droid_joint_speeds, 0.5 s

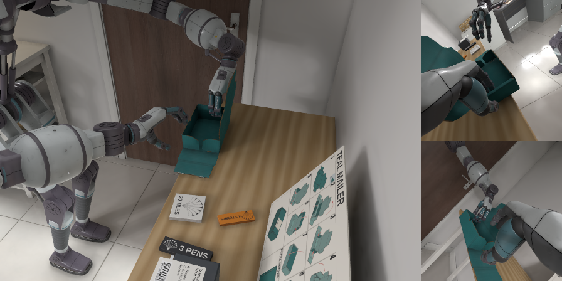R joints 70 60 -84 121 134 7 -87, 586 -37 907, 45 49 -75, 28 72 64, 81, tips 22 7 153, 30 108 154, 6 109 154. L joints 77 53 -70 91 -76 64 114, 673 232 855, 0 0 -100, 3 100 0, 30, tips 21 -32 153, 30 -83 155, 6 -84 154. Torso joints 496. Base. Camera 938 -922 1593, -19 77 -60, 97 25 2

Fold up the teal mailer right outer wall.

[-0.70, -0.09, 0.89, -0.19, -0.04, -0.64, -0.05, 0.32, 0.000, 0.000, 0.000, 0.000, 0.000, 0.000, 0.000, 0.000, 0.000, 0.04, 0.02, 0.01, 0.08, -0.01, 0.01, 0.10, 0.60, 0.000, 0.014, 0.000, 0.000, -0.018, 0.000, 0.000, -0.017, 0.000, 0.000, 0.000, 0.000, 0.000]
